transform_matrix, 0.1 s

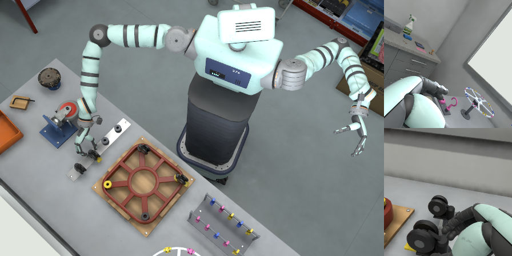R 553 -422 902, 27 54 -79, 89 -45 0, 32, tips 13 17 104, 17 61 106, 3 61 105. L 218 496 1186, 85 -50 -19, -48 -87 12, 81, tips 13 10 103, 18 -89 104, 3 -89 105. Base. Camera 858 117 2313, -38 -12 -92, -39 92 4
right matrix: 0.357 0.893 0.275 0.553 0.708 -0.451 0.543 -0.422 0.609 0.001 -0.793 0.902; gripper: 0.032; thumb: 0.013 0.017 0.104; index: 0.017 0.061 0.106; middle: 0.003 0.061 0.105
left matrix: 0.226 -0.483 0.846 0.218 0.013 -0.867 -0.499 0.496 0.974 0.124 -0.189 1.186; gripper: 0.081; thumb: 0.013 0.010 0.103; index: 0.018 -0.089 0.104; middle: 0.003 -0.089 0.105
base: 0.000 0.000 0.000

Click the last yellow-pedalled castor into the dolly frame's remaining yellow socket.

right matrix: 0.357 0.893 0.275 0.553 0.709 -0.450 0.542 -0.422 0.608 0.002 -0.794 0.902; gripper: 0.024; thumb: 0.013 0.021 0.105; index: 0.017 0.056 0.106; middle: 0.003 0.056 0.105
left matrix: 0.226 -0.483 0.846 0.218 0.014 -0.867 -0.499 0.496 0.974 0.124 -0.189 1.186
